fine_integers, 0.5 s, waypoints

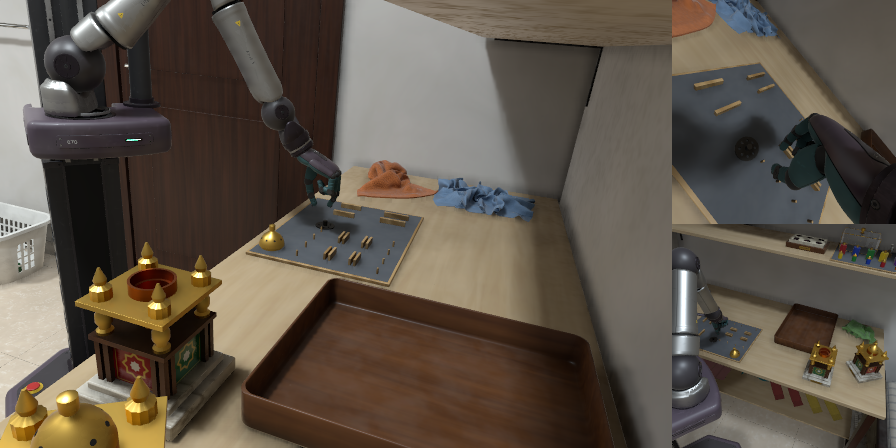R 321 482 90, 0 0 -100, 52 85 0, 12, tips 15 27 124, 15 66 126, 6 43 75, -10 40 67, -21 39 60. Camera 1263 -113 472, -77 52 -37, 53 84 8
32070,48166,8988,-8544,-30230,44,1231,1522,2738,12442,1546,6614,12574,625,4324,7461,-988,4009,6653,-2119,3880,6001

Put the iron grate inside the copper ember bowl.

29273,51583,5436,-8215,-30321,28,1172,1522,2760,12439,1534,6614,12574,686,4342,7428,-991,4016,6666,-2094,3920,5963
